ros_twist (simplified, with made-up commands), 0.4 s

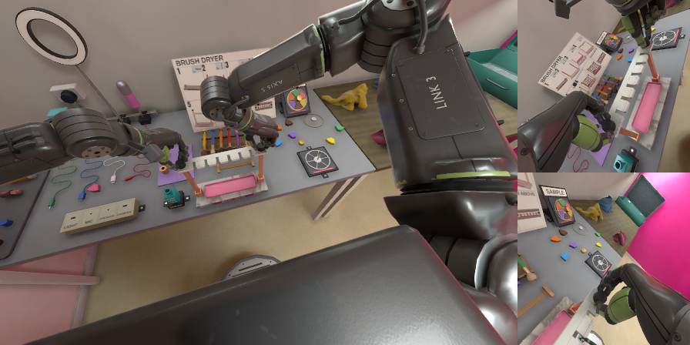R 443 -122 225, 0 0 -100, 20 -98 0, 17, tips 15 32 123, 24 64 124, 5 63 125, -9 41 62, -21 40 55. L 443 123 227, 0 1 -100, -80 60 0, 19, tips 15 -28 124, 24 -63 126, 6 -62 125, -10 -40 62, -21 -39 56. Base. Head -16 56. Camera 92 -17 624, 53 -15 -83, -27 -96 0

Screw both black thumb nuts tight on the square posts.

right_twist: {linear: {x: 0.000, y: -0.003, z: -0.001}, angular: {x: 0.00, y: 0.00, z: -1.22}}
right_gripper: {position: 0.002}
right_thumb: {thumb_x: -0.003, thumb_y: -0.012, thumb_z: 0.008}
right_index: {index_x: -0.002, index_y: 0.004, index_z: 0.003}
right_middle: {middle_x: 0.000, middle_y: 0.006, middle_z: 0.003}
right_ring: {ring_x: -0.002, ring_y: 0.002, ring_z: -0.008}
right_little: {little_x: -0.001, little_y: -0.001, little_z: -0.006}
left_twist: {linear: {x: -0.001, y: 0.001, z: -0.002}, angular: {x: 0.00, y: 0.00, z: -1.21}}
left_gripper: {position: 0.005}
left_thumb: {thumb_x: 0.000, thumb_y: 0.012, thumb_z: 0.003}
left_index: {index_x: 0.000, index_y: -0.004, index_z: 0.003}
left_middle: {middle_x: 0.001, middle_y: -0.005, middle_z: 0.002}
left_ring: {ring_x: 0.000, ring_y: 0.000, ring_z: -0.006}
left_little: {little_x: -0.002, little_y: 0.001, little_z: -0.006}
cmd_vel: {linear: {x: 0.000, y: 0.000}, angular: {z: 0.000}}
head: {pan: 0.00, tilt: 0.00}
